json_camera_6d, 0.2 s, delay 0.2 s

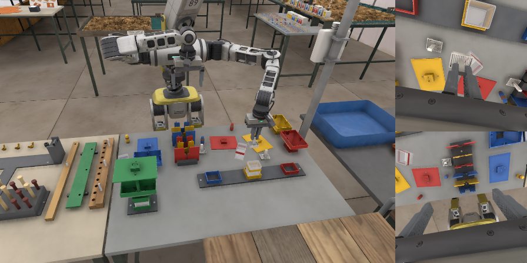R -45 -208 1041, -3 79 61, -97 12 -20, 110. L 268 25 1105, -3 79 62, -99 6 -13, 11. Base. Camera 1651, 3 -79 -61
{"right": {"position": [-0.045, -0.208, 1.041], "rotation": [0.231, 0.600, -0.766, -0.973, 0.120, -0.199], "gripper": 0.110}, "left": {"position": [0.268, 0.025, 1.105], "rotation": [0.141, 0.616, -0.775, -0.989, 0.062, -0.131], "gripper": 0.011}, "base": [0.000, 0.000, 0.000]}

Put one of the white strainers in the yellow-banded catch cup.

{"right": {"position": [-0.045, -0.207, 1.041], "rotation": [0.231, 0.601, -0.765, -0.973, 0.120, -0.199], "gripper": 0.110}, "left": {"position": [0.263, 0.082, 1.039], "rotation": [0.157, 0.614, -0.773, -0.987, 0.072, -0.144], "gripper": 0.008}, "base": [0.000, 0.000, 0.000]}
